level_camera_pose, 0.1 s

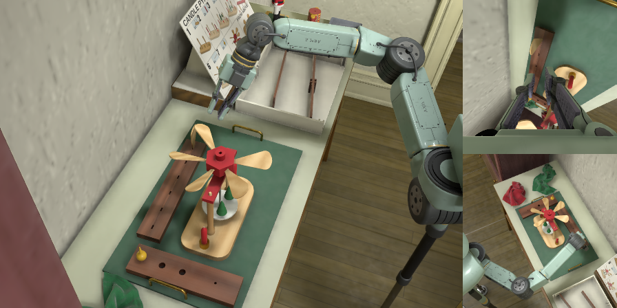R -14 919 981, -42 87 -25, 91 41 -8, 19. Base. Camera 1910, 2 75 66, 100 -3 0
R496730495458587475591541492019 B500500500

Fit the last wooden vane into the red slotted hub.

R490735500467591475594530483019
